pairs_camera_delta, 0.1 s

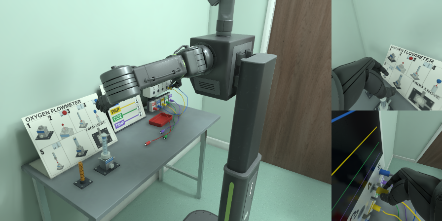R 38 -171 1812, -64 70 32, 52 10 85, 4, tips 12 27 104, 13 50 105, 5 38 53, -9 36 47, -19 35 43. L -274 -15 1087, -31 47 83, 88 -18 43, 21, tips 13 -16 104, 13 -63 106, 5 -36 62, -8 -34 55, -18 -33 50. Base. Camera 736, 1 -92 -40

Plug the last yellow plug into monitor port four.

R: position x=+3 y=+2 z=-3 rotation rx=+0.0 ry=-0.1 rz=+0.0 grip=-4 thumb thumb_x=+4 thumb_y=+14 thumb_z=-4 index index_x=+2 index_y=-14 index_z=-5 middle middle_x=+0 middle_y=+0 middle_z=+0 ring ring_x=+0 ring_y=+0 ring_z=+0 little little_x=+1 little_y=-1 little_z=+1 | L: position x=-1 y=+0 z=+1 rotation rx=-0.1 ry=+0.0 rz=+0.0 grip=-1 thumb thumb_x=+0 thumb_y=+0 thumb_z=+0 index index_x=+0 index_y=+0 index_z=-1 middle middle_x=+0 middle_y=-1 middle_z=+0 ring ring_x=+0 ring_y=+0 ring_z=+0 little little_x=+0 little_y=+0 little_z=+0 | base forward=+0 left=+0 turn_left=+0.0
